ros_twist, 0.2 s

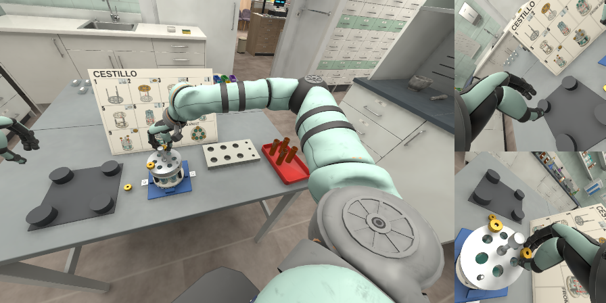R 541 -137 115, -1 -1 -100, 78 63 -1, 19, tips 11 23 104, 20 56 105, 5 55 105. L 587 135 202, 0 0 -100, -94 34 0, 28, tips 13 -19 105, 20 -59 106, 5 -60 106. Base. Camera 142 -53 495, 52 -47 -71, -60 -79 9

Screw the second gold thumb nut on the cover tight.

right_twist: {linear: {x: 0.003, y: -0.002, z: 0.003}, angular: {x: 0.01, y: -0.02, z: 1.94}}
right_gripper: {position: 0.019}
right_thumb: {thumb_x: 0.000, thumb_y: 0.000, thumb_z: 0.000}
right_index: {index_x: 0.000, index_y: 0.000, index_z: 0.000}
right_middle: {middle_x: 0.000, middle_y: 0.000, middle_z: 0.000}
left_twist: {linear: {x: -0.001, y: -0.002, z: 0.001}, angular: {x: 0.00, y: 0.00, z: 0.00}}
left_gripper: {position: 0.028}
left_thumb: {thumb_x: 0.000, thumb_y: 0.000, thumb_z: 0.000}
left_index: {index_x: 0.000, index_y: 0.000, index_z: 0.000}
left_middle: {middle_x: 0.000, middle_y: 0.000, middle_z: 0.000}
cmd_vel: {linear: {x: 0.000, y: 0.000}, angular: {z: 0.00}}
